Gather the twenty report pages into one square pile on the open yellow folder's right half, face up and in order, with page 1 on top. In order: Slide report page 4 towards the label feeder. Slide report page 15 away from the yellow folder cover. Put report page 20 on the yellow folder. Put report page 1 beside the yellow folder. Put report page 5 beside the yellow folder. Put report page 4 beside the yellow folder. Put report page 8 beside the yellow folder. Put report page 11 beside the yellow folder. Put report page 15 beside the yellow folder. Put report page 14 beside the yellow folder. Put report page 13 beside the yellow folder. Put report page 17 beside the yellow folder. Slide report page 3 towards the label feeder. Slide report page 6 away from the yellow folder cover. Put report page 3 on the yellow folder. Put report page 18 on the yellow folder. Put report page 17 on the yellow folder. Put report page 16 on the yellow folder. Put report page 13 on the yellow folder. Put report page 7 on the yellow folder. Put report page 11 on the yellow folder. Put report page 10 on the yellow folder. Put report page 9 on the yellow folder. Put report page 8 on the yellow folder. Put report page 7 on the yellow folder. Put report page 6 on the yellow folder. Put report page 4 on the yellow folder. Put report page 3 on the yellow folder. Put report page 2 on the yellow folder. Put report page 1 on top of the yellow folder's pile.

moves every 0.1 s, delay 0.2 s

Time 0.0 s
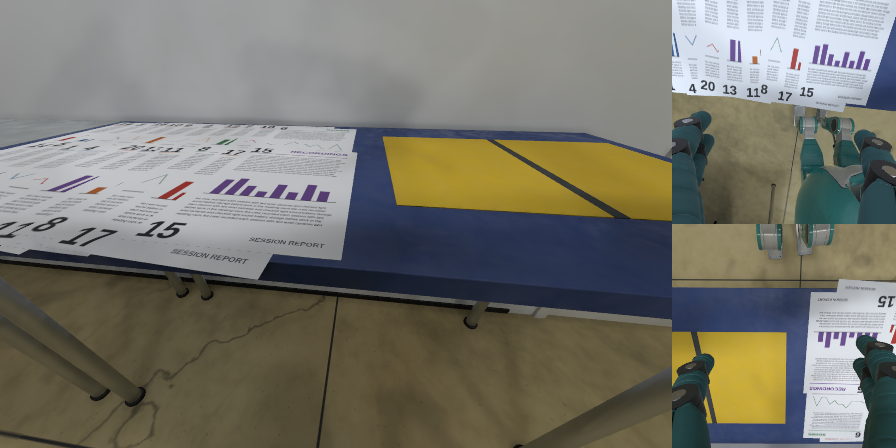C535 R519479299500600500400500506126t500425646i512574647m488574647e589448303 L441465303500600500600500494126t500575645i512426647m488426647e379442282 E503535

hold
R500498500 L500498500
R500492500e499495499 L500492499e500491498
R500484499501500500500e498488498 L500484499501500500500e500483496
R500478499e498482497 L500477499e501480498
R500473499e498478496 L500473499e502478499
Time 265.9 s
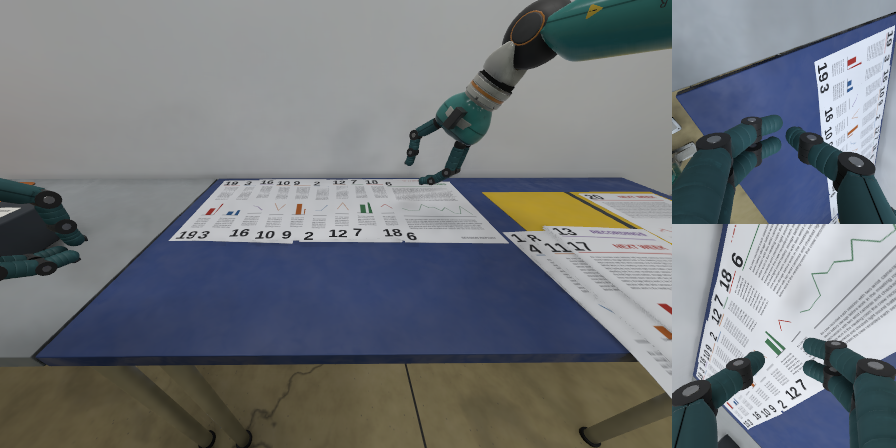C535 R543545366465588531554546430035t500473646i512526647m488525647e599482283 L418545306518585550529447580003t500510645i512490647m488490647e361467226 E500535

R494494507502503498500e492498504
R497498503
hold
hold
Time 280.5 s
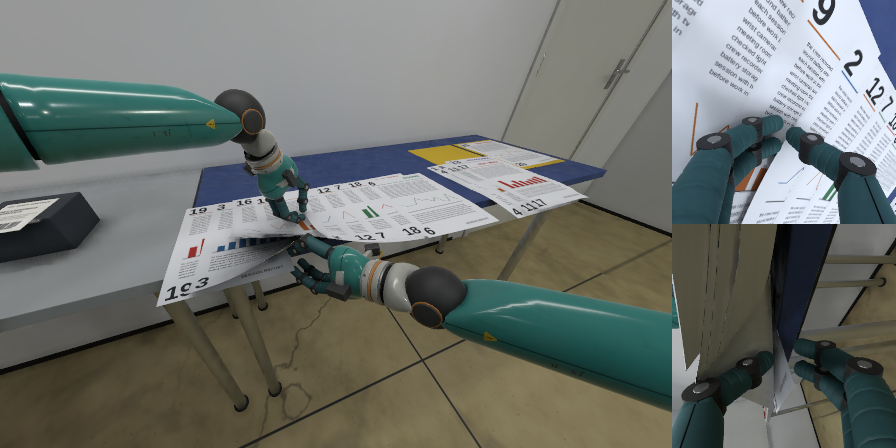C535 R481574327419526553522597486018t500482645i512517647m488517647e586535253 L478570365523591536549458576003t500510645i512491646m488491646e423505283 E500535

Lm500498501
hold
hold
Lm500498501
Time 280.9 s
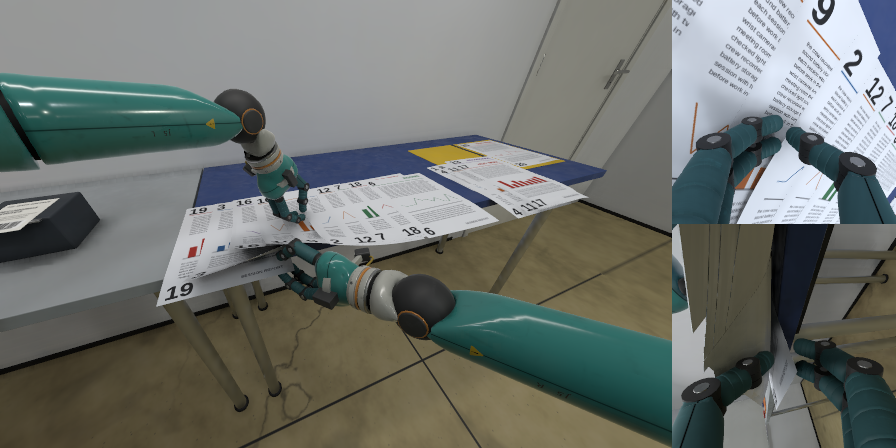C535 R478574324419526553522597486018t500482645i512517647m488517647e583538250 L478570365523591536549458576003t500510645i512491646m488490647e423505283 E500535

hold
R500500501 Li500497502
hold
R500500501
Lm500499501
Li500497501
Rt500504500i500496500m500496500
Rt500505500i500495500m500495500
Rt500505500i500495500m500495500
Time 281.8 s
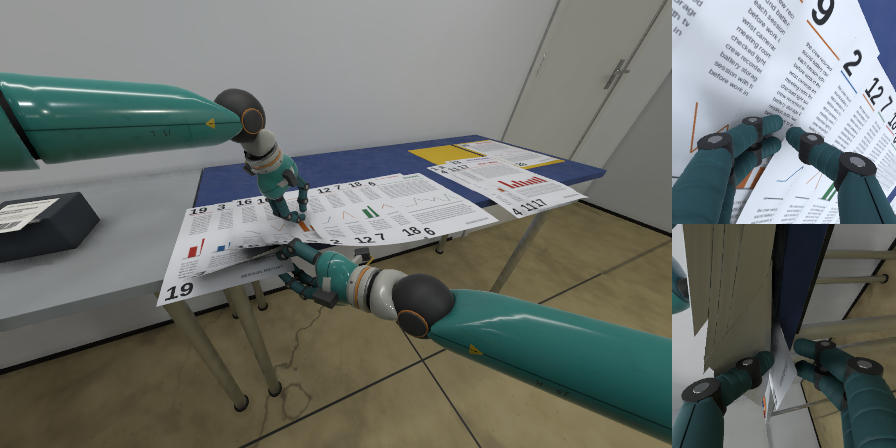C535 R478574325419526553522597486017t500482645i512517647m488517647e583538250 L478570365523591536549458576003t500510645i512491647m488490647e423505283 E500535

Rt500505500i500495500m500495500
Rt500505500i500495500m500495500 Li500496501
Rt500505500i500495500m500495500
Rt500505500i500495500m500495500
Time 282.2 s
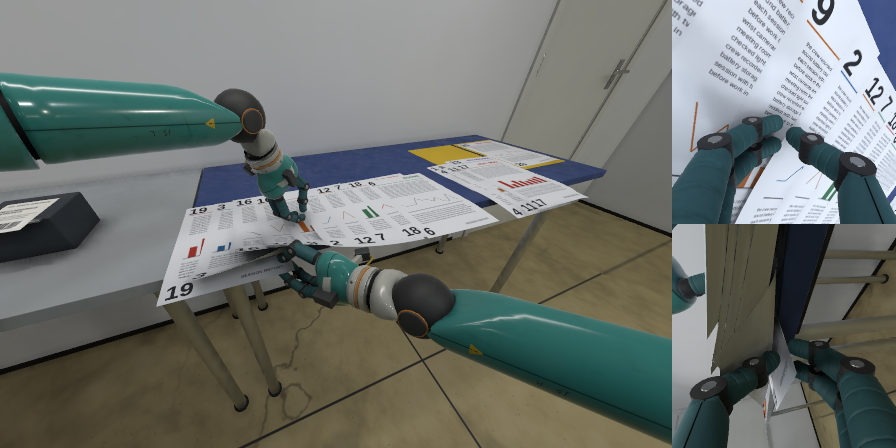C535 R478574325419526553522597486005t500489645i512511647m488511647e583538250 L478570365523591536549458576003t500510645i512491647m488490647e423505283 E500535

Rt500505500i500495500m500495500
Rt500505500i500494500m500494500
Rt500506499i500494499m500494499
Rt500505498i500496498m500496498 Li500496501
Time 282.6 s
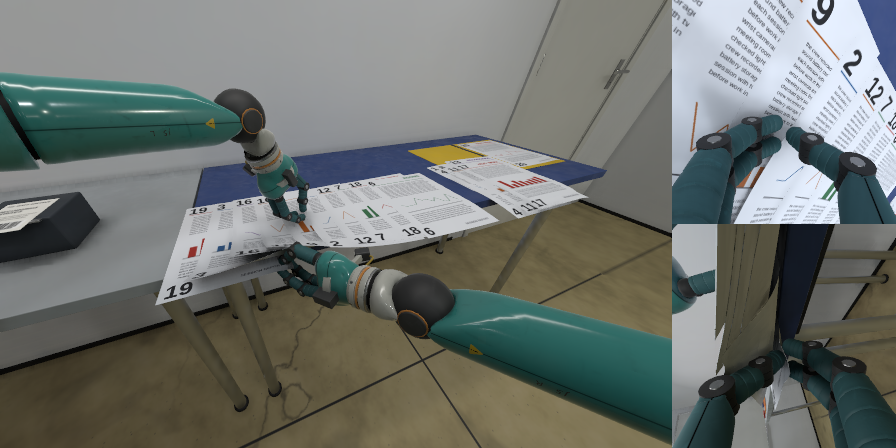C535 R478574325419526553522597486000t500493646i512507647m488507647e583538250 L478570365523591536549458576003t500510645i512491647m488490647e423505283 E500535

Rt500507497i500495497m500495497
R501499498 Lm500499500
R505492486i500494498m500494498
R511485472
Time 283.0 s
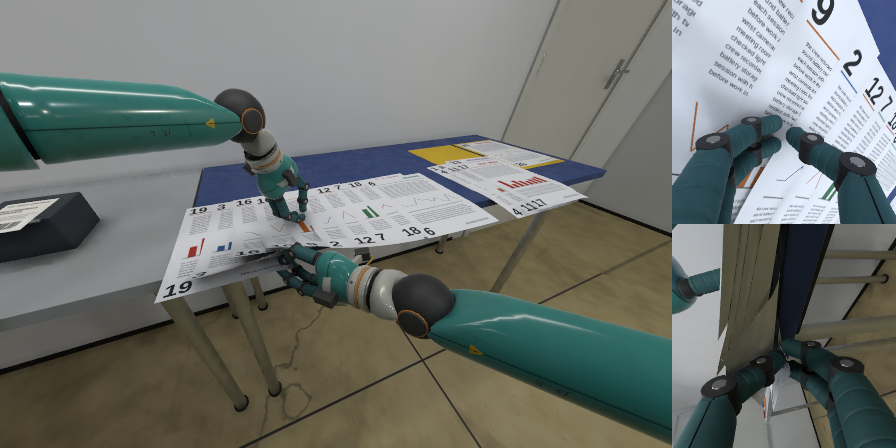C535 R478574325419526553522597486000t500493647i512506648m488506648e583538250 L478570365523591536549458576003t500510645i512490647m488490647e423505283 E500535

R515482462500500501500 L500501500
R517481456
R518482452501500502500
R518484451502500502500e516504444 Li500497501
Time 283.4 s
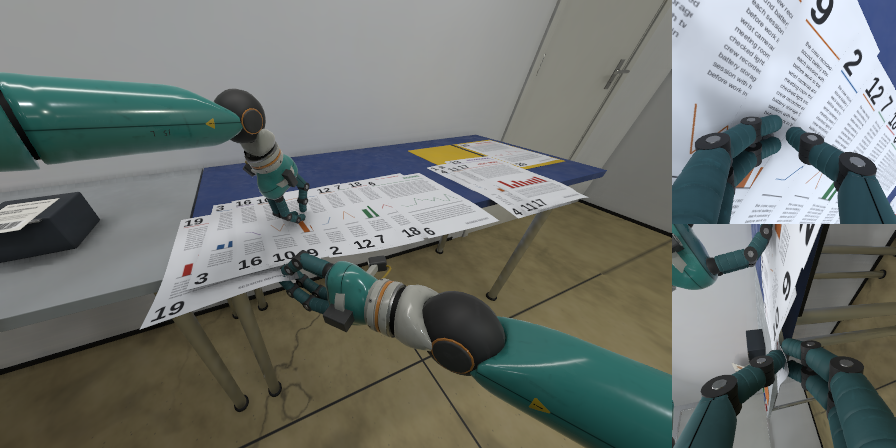C535 R483567311419525553521597486000t500493647i512506648m488506648e588542237 L478570365523591536549458576003t500510645i512490646m488490647e423505283 E500535

R517486451502500502500e514500444
R517487451501499503500e517494448
R518488451501499503500e519489450
R520490451502500502500e522483454 Li500498501
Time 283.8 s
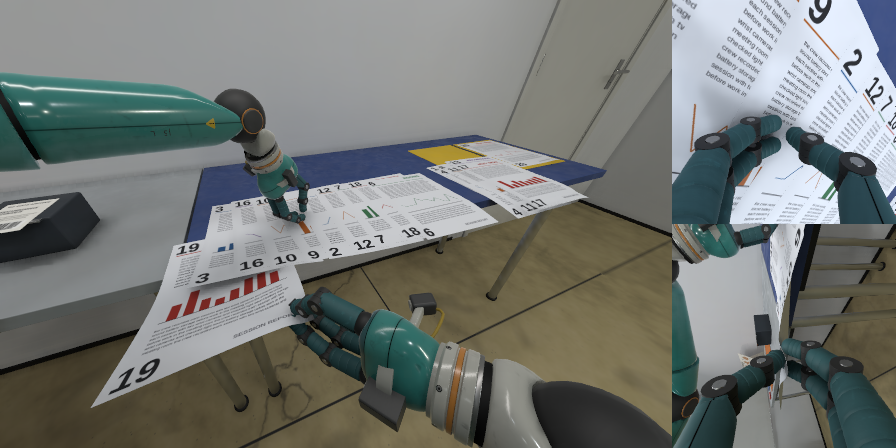C535 R492560290419522554519597488000t500493647i512506648m488506648e595544212 L478570365523591536549458576004t500510645i512490647m488490647e423505283 E500535

R521491452502500502500
R522490457
R527488471
R534486489500500502500
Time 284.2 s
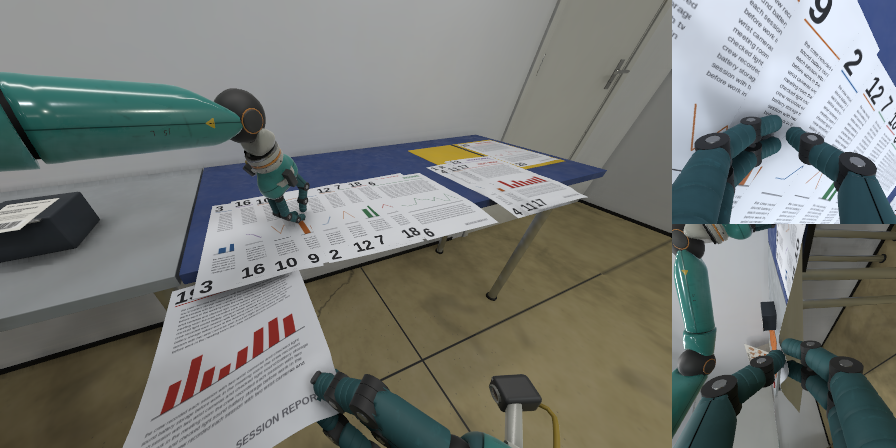C535 R501555268418519554516598490000t500493647i512506648m488506648e605537191 L478570365523591536549458576003t500510645i512490646m488490647e423505283 E500535

R541483506
R544480517
R542476524501500500500 Li500498502
R540473527
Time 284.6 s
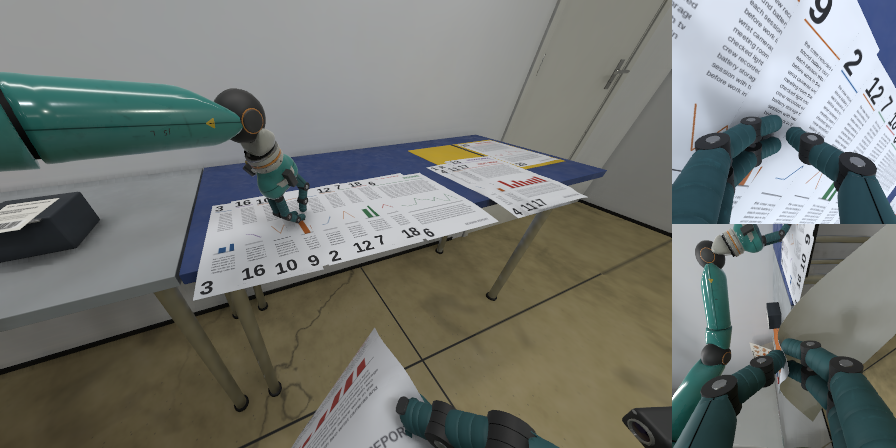C535 R517548265418518555515598490000t500493647i512506648m488506648e621521189 L478570365523591536549458576003t500510645i512490646m488490647e423505283 E500535

R537472528
R535471529 L500500500
R533469530 L500496500
R531468530 L500488500
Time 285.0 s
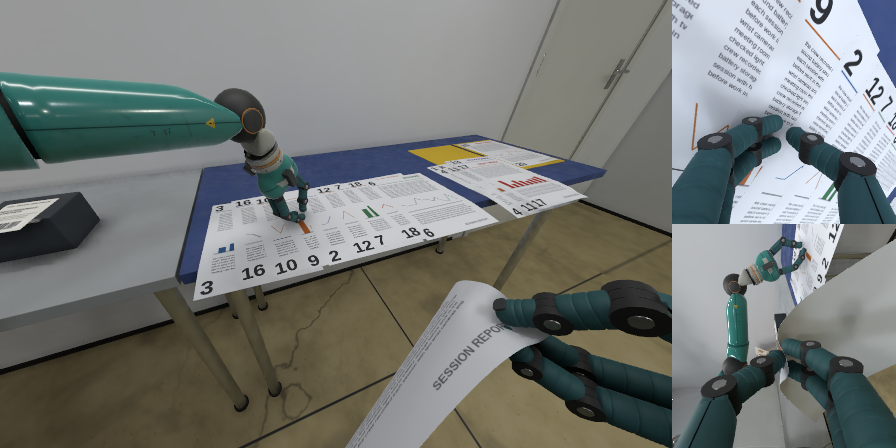C535 R535537277418518554515598490000t500493647i512506648m488506648e637498204 L478570365523591536549458576003t500510645i512491647m488490647e423505283 E500535

R528465530500502501500 L499475501i500499500m500501500
R525463531500503500500 L496465501i500501499
R523463531501504500500 L491464503500499500500
R523464531501504500500 L487470505i500501499
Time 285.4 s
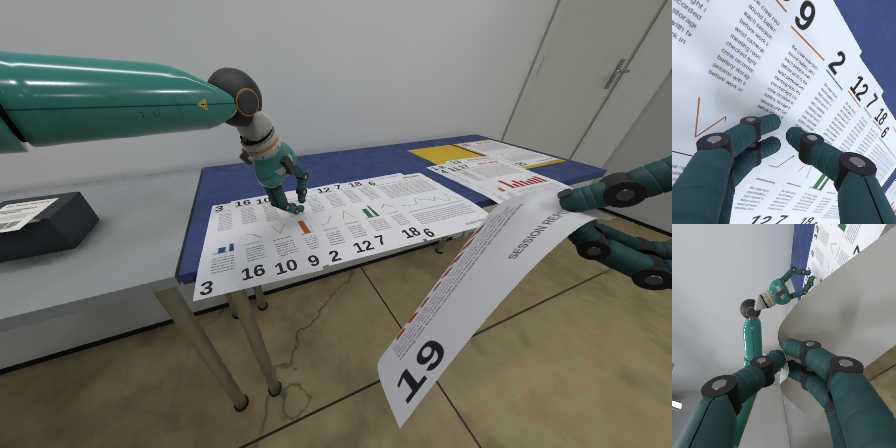C535 R548522290419518556514598490000t500493647i512506648m488506648e642471216 L478562365523590536549457576004t500510645i512489648m488490647e421503284 E500535

R521464533500504500500 L491483504i500501499
R519464536500504501500 L497494502
R517466538500504501500 L499500500
R514466540501504500500
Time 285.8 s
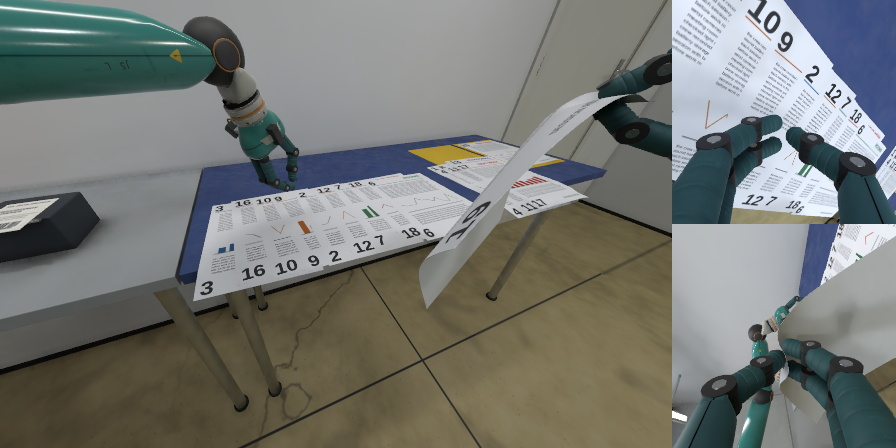C535 R558505304422518560514598489000t500493647i512506648m488506648e640453220 L474552366523590536548457577003t500510645i512491647m488491647e417497285 E500535

R511469542500505500500
R508473542500505500500
R501482543500504501500
R493491543500504501500
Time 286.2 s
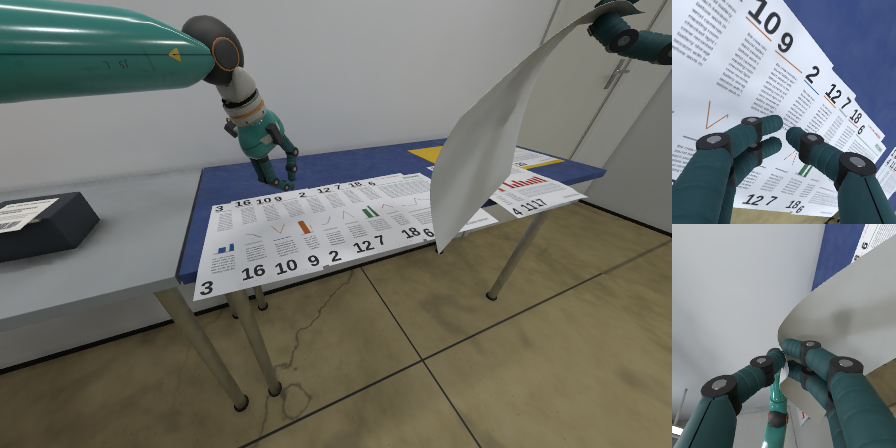C535 R564491323426518565514598489000t500493647i512506648m488506648e639452222 L474551366522590536548457577003t500510645i512491646m488491647e416497285 E500535

R487495546500504500500
R482497549500503500500
R480499551500503500500
R480500551500504500500e478499547
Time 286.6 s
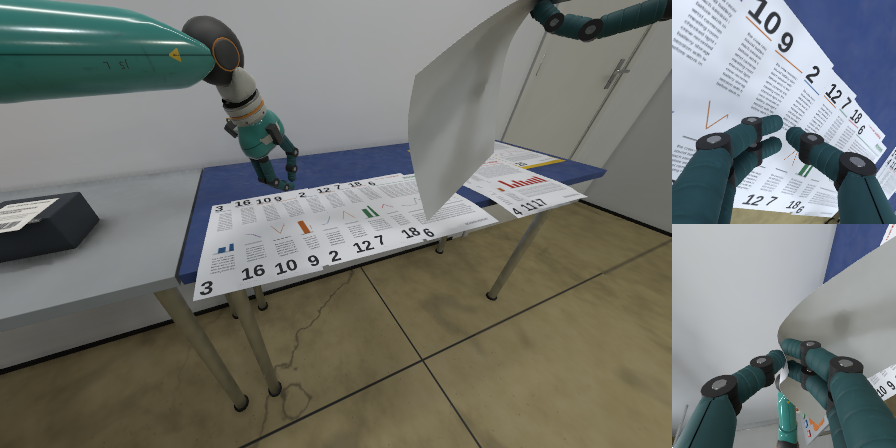C535 R560487343429517569513598488000t500493647i512506648m488506648e638460236 L474552366522590536548457577003t500510645i512491646m488491647e416497285 E500535

R480499551e474496546
R481499551500503500500e471496544
R481500551500504500500e467496543
R481499550500504501500e463495541
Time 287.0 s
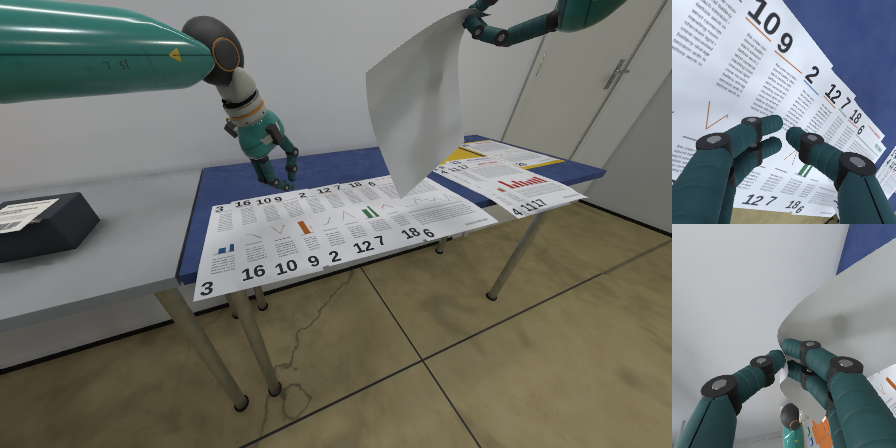C535 R551487365432517571512598488000t500493647i512506648m488506648e628461257 L474552366522590536548457577003t500510645i512491646m488491647e417497285 E500535

R481499551500503501500e458494540
R481501550500503500500
R486500536500503500500
R495498514
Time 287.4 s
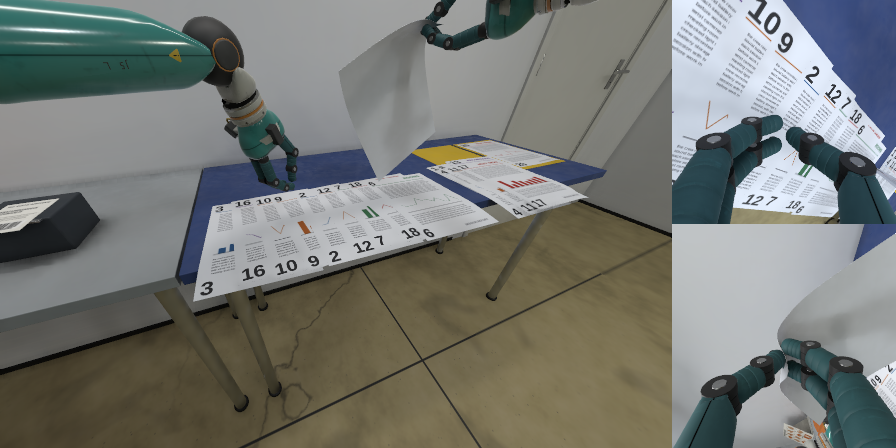C535 R542487388435518574512598487000t500493647i512506648m488506648e612458276 L474552366522591536548458577003t500510645i512491646m488491647e417497285 E500535

hold
L501500499
R500501500
hold
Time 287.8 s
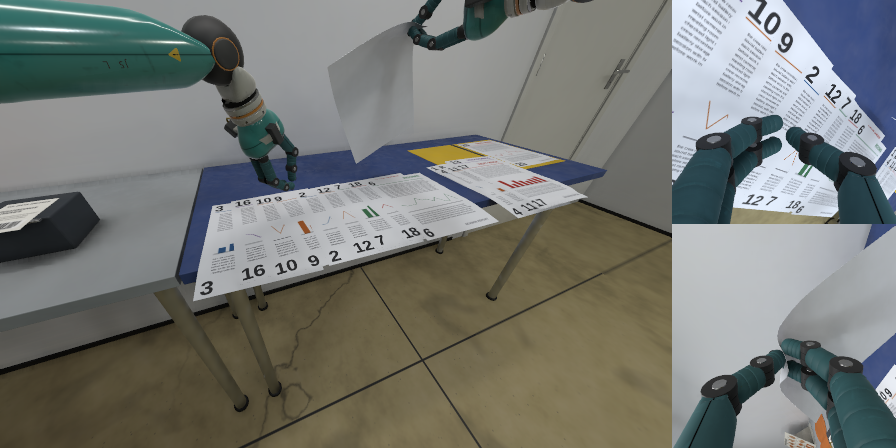C535 R540487394436517575511598487000t500493647i512506648m488506648e603457282 L474551366522590536548457577003t500510645i512491646m488491647e416497285 E500535

hold
R499500500 L500500501
hold
hold
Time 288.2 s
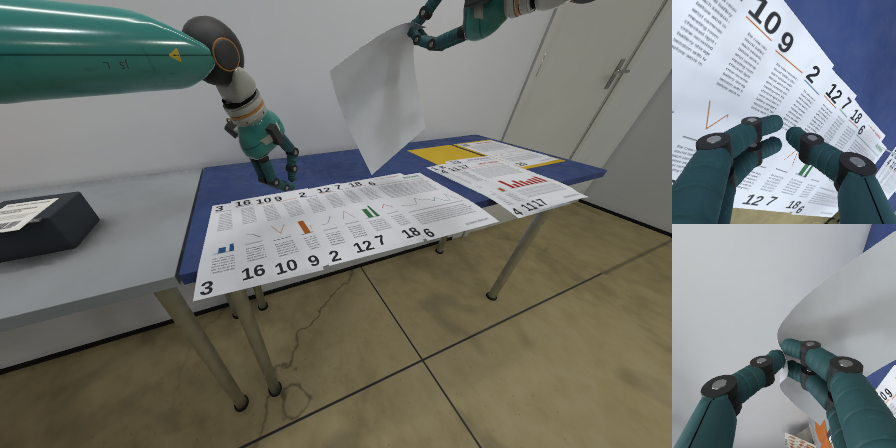C535 R540487394436517575511598487000t500493647i512506648m488506648e603458282 L474552366522590536548457577003t500510645i512491646m488491647e416497285 E500535

hold
hold
hold
hold
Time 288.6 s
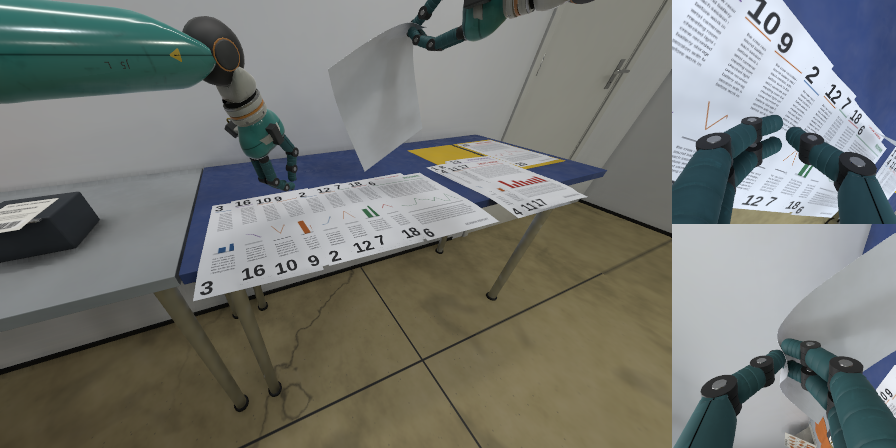C535 R540487394436517575511598487000t500493647i512506648m488506648e603458282 L474552367522590536548457577003t500510645i512491646m488491647e417497285 E500535

hold
B501499500
B502497501
B502495501
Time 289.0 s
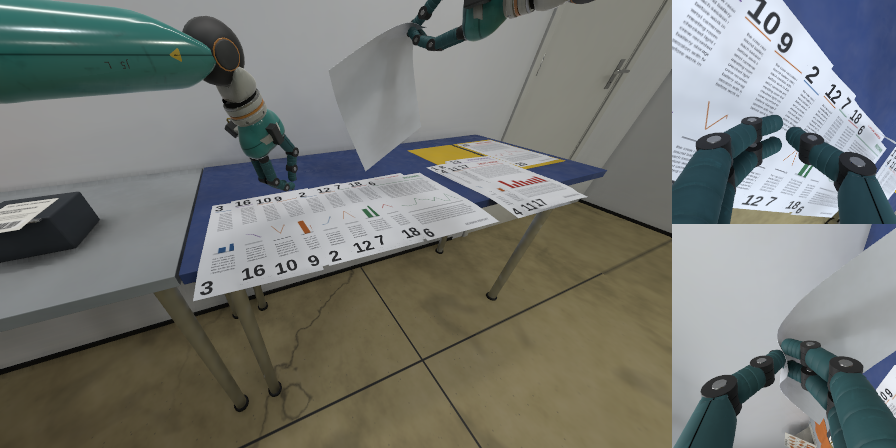C535 R540487394436517575511598487000t500493647i512506648m488506648e603458282 L474552367523590536548457577003t500510645i512491646m488491647e417497285 E500535

B503493501
B504491502
B506489502
B507487502
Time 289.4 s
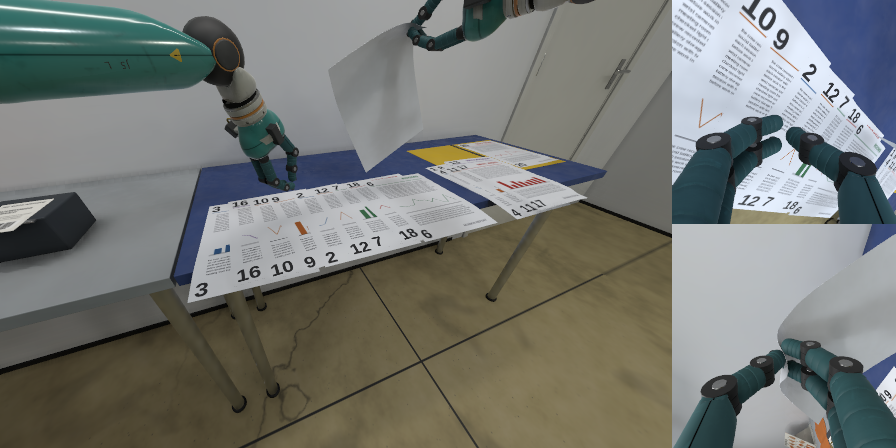C535 R540487394436517575511598487000t500493647i512506648m488506648e602458282 L474552367523590536548457577003t500510645i512491646m488491647e416497285 E500535

R501501501 B507485503
B508484504
B509482504
B510480504
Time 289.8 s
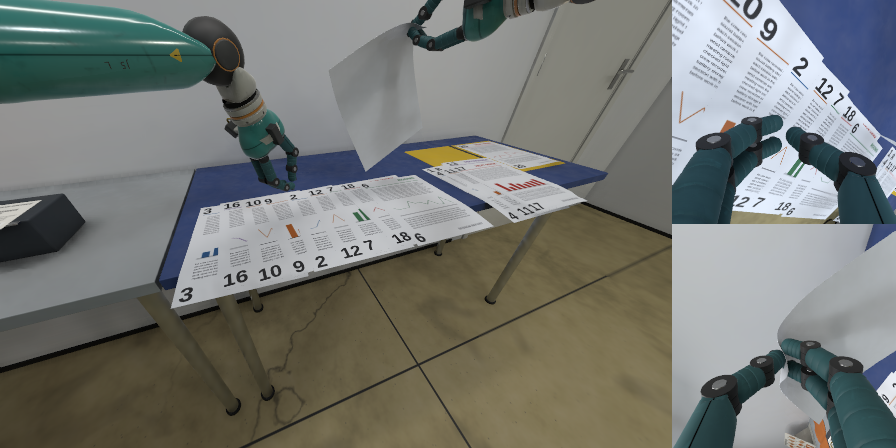C535 R540487394436517575511598487000t500493647i512506648m488506648e602458282 L474552367523590536548457577003t500510645i512491646m488491647e416497285 E500535

B511478504
B512476504
B512474505
B513473506
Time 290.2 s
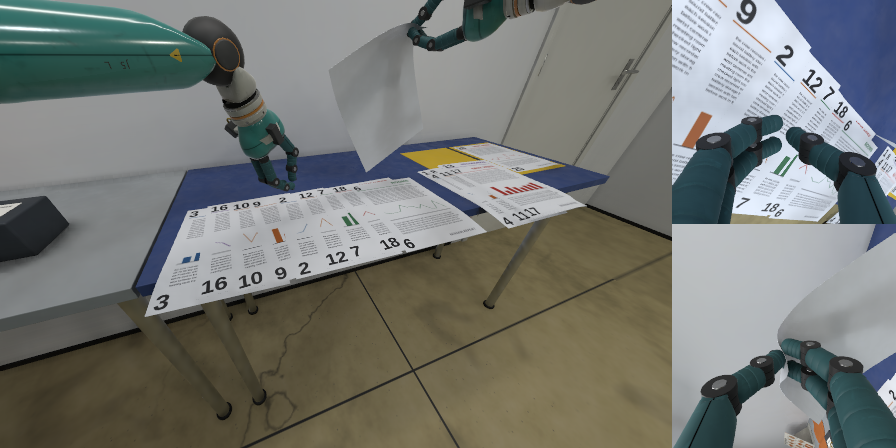C535 R540487394436517575511598487000t500493647i512506648m488506648e602458282 L474552367523590536548457577003t500510645i512491646m488491647e415497285 E500535

B514471506
B515470506
B516469506
B516468506
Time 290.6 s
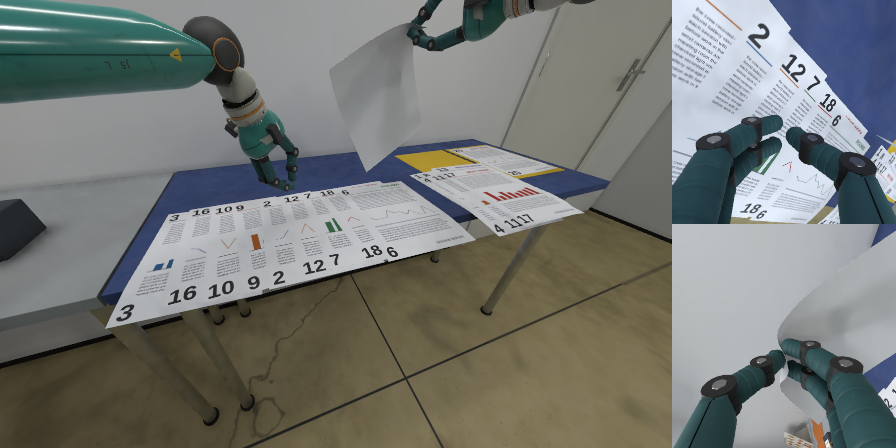C535 R540487394436517575511598487000t500493647i512506648m488506648e601458281 L474552367523590536548457577003t500510645i512491646m488491647e415497285 E500535

B517466506
B517465507
B518464507
B518464507
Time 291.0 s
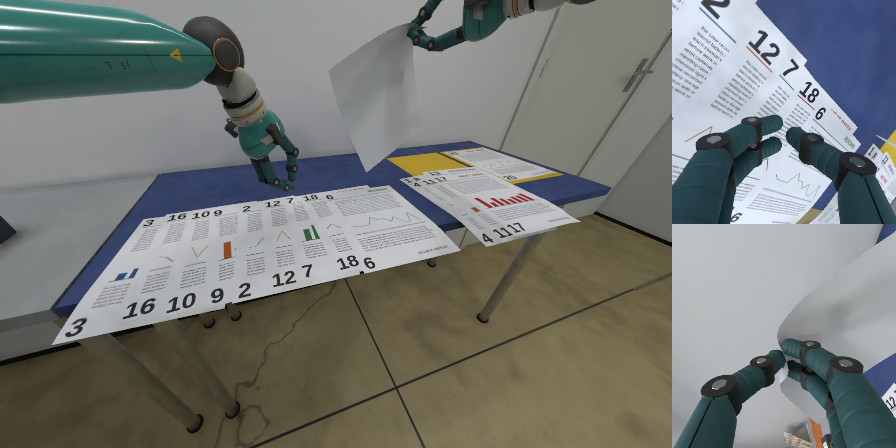C535 R540487394436517575511598487000t500493647i512506648m488506648e601458281 L474552367523590536548457577003t500510645i512491646m488491647e415497284 E500535

B519463508
B519462508
B519461508
B519461507
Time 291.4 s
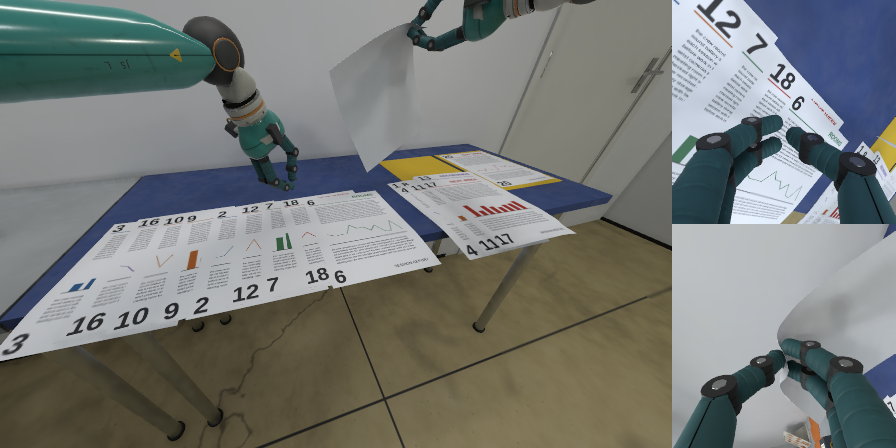C535 R540487394436517575511598487000t500493647i512506648m488506648e601458281 L474552367523590536548457577003t500510645i512491646m488491647e415497284 E500535

B519461507
B520461508
B520460508
B520460508
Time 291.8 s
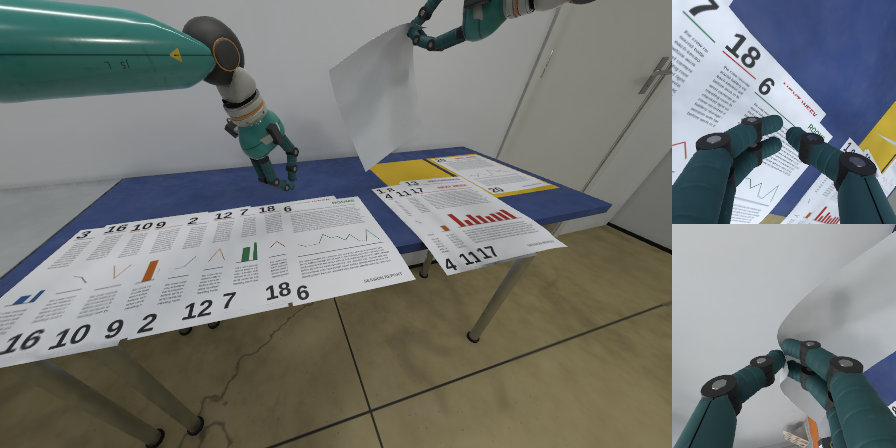C535 R540487394436517575511598487000t500493647i512506648m488506648e601458281 L474552367523590536548457577003t500510645i512491646m488491647e415497284 E500535

B520460508
B519461508
B519461508
B519461508
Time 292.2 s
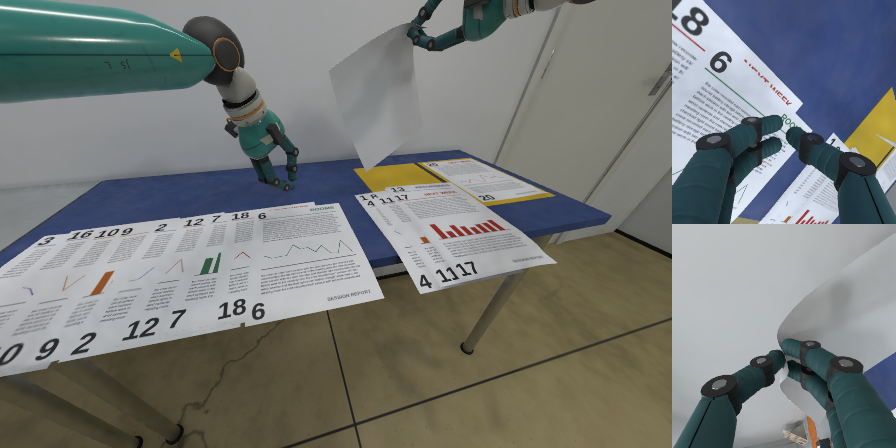C535 R540487394436517575511598487000t500493647i512506648m488506648e601458281 L474552367522590536548457577003t500510645i512491646m488491647e415497284 E500535

B519462507
B519463507
B519463507
B518464507
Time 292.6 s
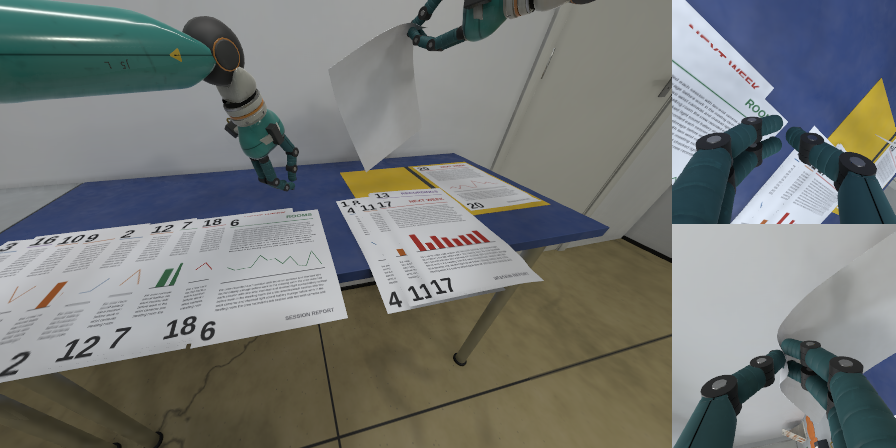C535 R540487394436517575511598487000t500493647i512506648m488506648e601458281 L474552367522590536548457577003t500510645i512491646m488491647e415497284 E500535

B517465507
B517466507
B516467507
B515469506
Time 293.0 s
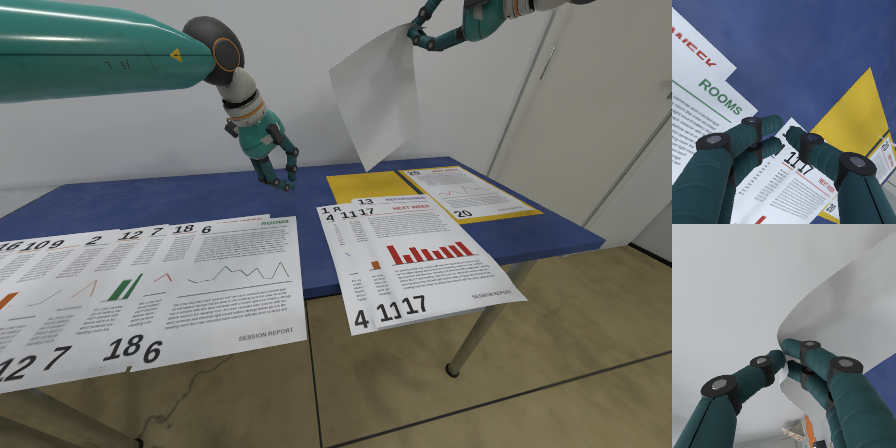C535 R540487394436517575511598487000t500493647i512506648m488506648e601458281 L474552367522590536548457577003t500510645i512491646m488491647e415497284 E500535

B515470506
B515471506
B514473505
B513474505
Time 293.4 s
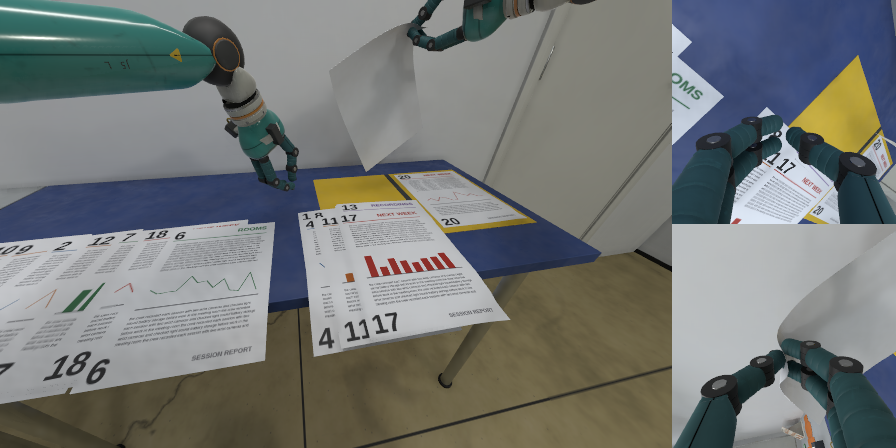C535 R540487394436517575511598487000t500493647i512506648m488506648e601458281 L474552367522590536548457577003t500510645i512491646m488491647e415497285 E500535

B512475505
B511477504
B510480504
B509482504
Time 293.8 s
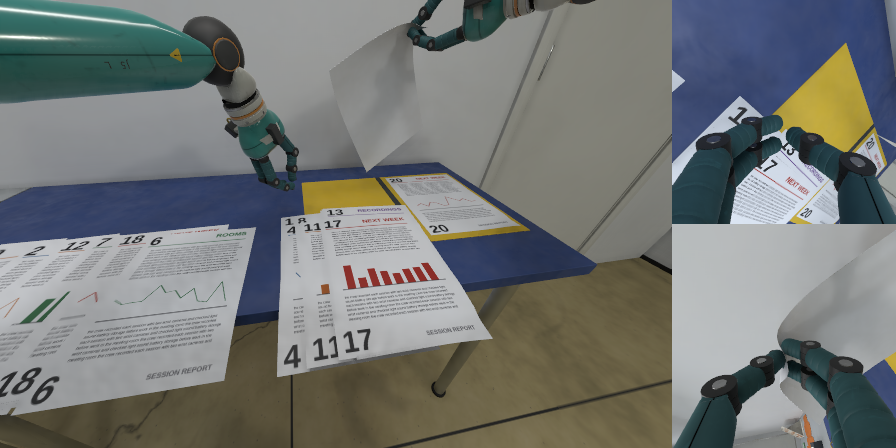C535 R540487394436517575511598487000t500493647i512506648m488506648e601458282 L474552367522590536548457577003t500510645i512491646m488491647e415497285 E500535

B508483504
B507485503
B507486502
B506488502
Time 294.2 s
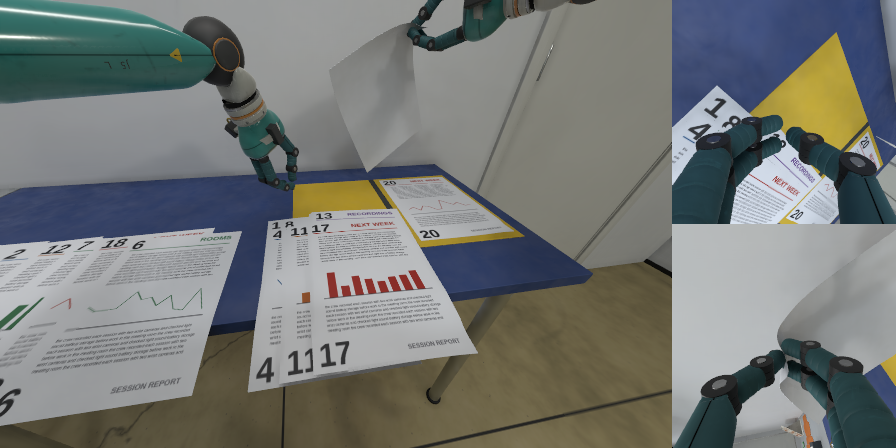C535 R540487394436517575511598487000t500493647i512506648m488506648e602458282 L474552367522590536548457577003t500510645i512491646m488491647e416497285 E500535

B505491502
B503493502
B502495501
B501497500
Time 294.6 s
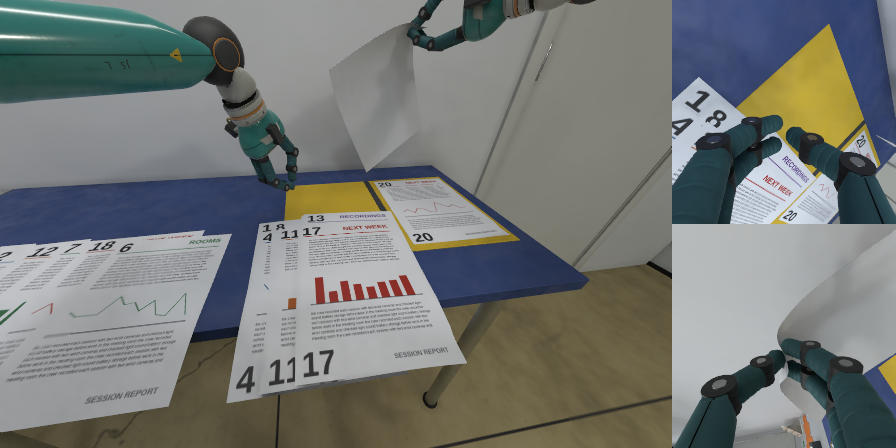C535 R540487394436517575511598487000t500493647i512506648m488506648e602458282 L474552366522591536548458577003t500510645i512491646m488491647e416497285 E500535

hold
hold
hold
hold
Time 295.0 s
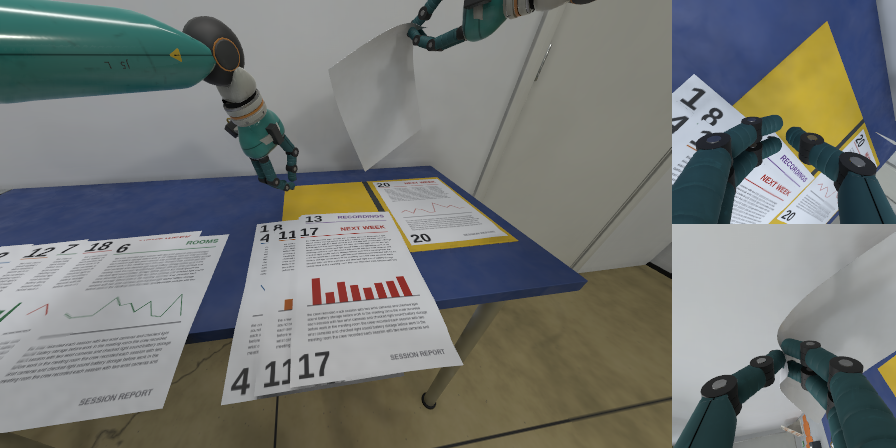C535 R540487394436517575511598487000t500493647i512506648m488506648e603458282 L474552367522591536548457577003t500510645i512491646m488491647e417497285 E500535

hold
R500503505
R501506509
R503513507
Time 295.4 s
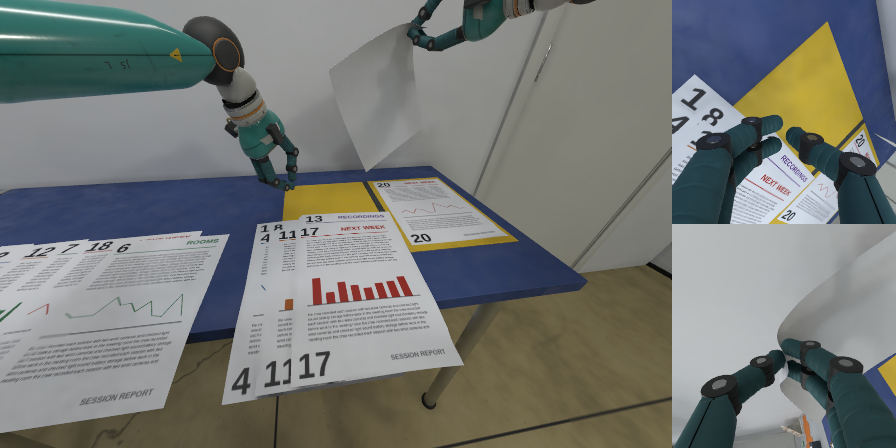C535 R540487395436517575511598487000t500493647i512506648m488506648e603458282 L474552367522590536548457577003t500510645i512491646m488491647e417497285 E500535

R507520501499500499500
R513528490498500498500
R520532480497500497500
R525532474495500496500
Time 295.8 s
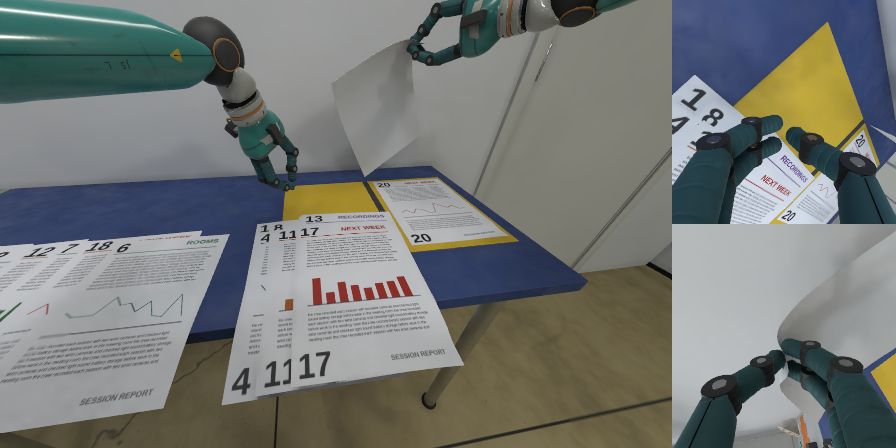C535 R542494396436519575512598486000t500493647i512506648m488506648e600461284 L474552366522591536548457577003t500510645i512491646m488491647e417497285 E500535

R527531471494500496500
R527532470494500495500
R528532470494500495500
R528531471494499495500
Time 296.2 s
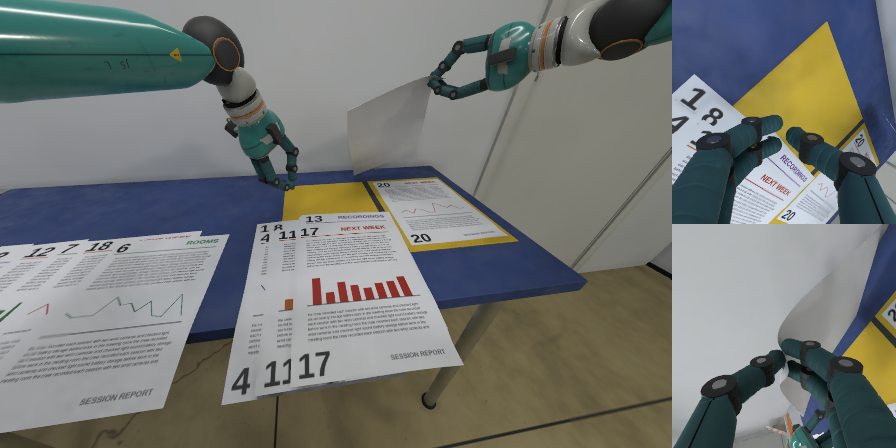C535 R553509384438528573518596478000t500493647i512506648m488506648e611463277 L474552367523590536548457577003t500510645i512491646m488491647e417497285 E500535

R527533471494499495500
R526535471494500495500
R525536473493500495500
R524538474493500494500
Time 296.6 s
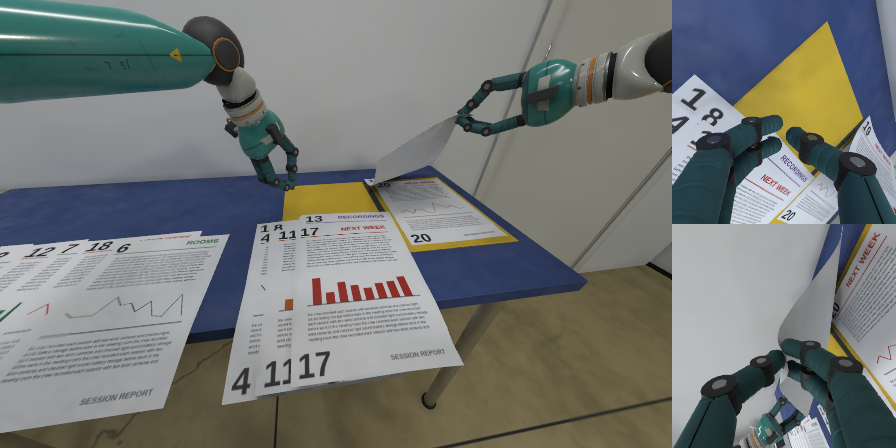C535 R565524371440539570525592470000t500493647i512506648m488506648e619463269 L474552367523590536548457577003t500510645i512491646m488491647e417497285 E500535

R522538476494500494500
R520542478493499494500
R519542481492499494500
R516542483492500494500e495506506
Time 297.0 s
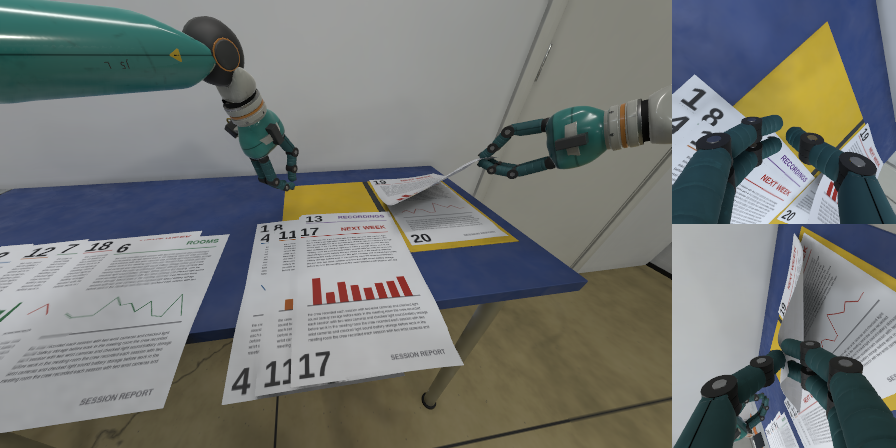C535 R576541360445551566533586461000t500493647i512506648m488506648e624464264 L474552367523590536548457577003t500510645i512491646m488491647e417497285 E500535

R513540485493500494500e493508508
R511536488494500494500e493509508
R509530491494500495500
R506518495
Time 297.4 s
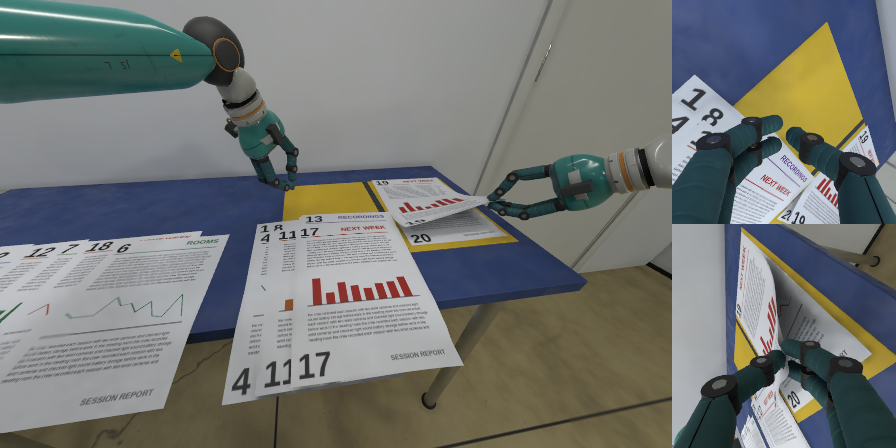C535 R583559352449563559541578452000t500493647i512505648m488506648e622468266 L474552367522590536548457577003t500510645i512491646m488491647e417497285 E500535

hold
hold
hold
hold
